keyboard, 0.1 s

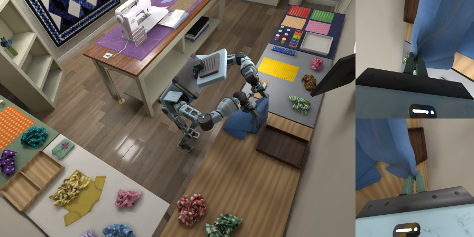R 488 1261 863, 64 68 -35, 58 -73 -37, 9. L 603 1266 1044, 63 69 -36, -58 72 38, 8. Base. Camera 1576, -6 82 56, 100 8 0

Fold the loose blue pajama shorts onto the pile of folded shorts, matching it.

R> a1 r16 l1 x3 L> a1 r16 l1 x1
